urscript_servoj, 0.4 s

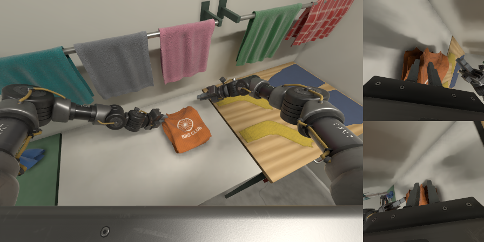R joints 71 21 -98 47 -23 32 -59, 717 -112 959, 27 76 -59, 25 -65 -72, 19. L joints 75 31 -121 97 -1 -27 -15, 592 97 924, 55 -50 -66, 28 -64 72, 21. Torso joints 870. Base. Head 0 54. Camera 123 0 1556, 58 0 -81, 0 -100 0
servoj([1.2370, 0.3699, -1.7186, 0.8240, -0.4058, 0.5533, -1.0274]) # right
rq_move(210) # right
servoj([1.3104, 0.5423, -2.1161, 1.6940, -0.0161, -0.4774, -0.2688]) # left
rq_move(205) # left
set_torso([0.870])
set_base([0.000, 0.000, 0.0000])
set_head([-0.0006, 0.9499])

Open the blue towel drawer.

servoj([1.2662, 0.4818, -1.6946, 1.0000, -0.4348, 0.4937, -1.0130]) # right
servoj([1.3121, 0.5912, -2.1226, 1.7157, -0.0018, -0.4566, -0.2965]) # left
set_base([0.000, 0.000, 0.0002])
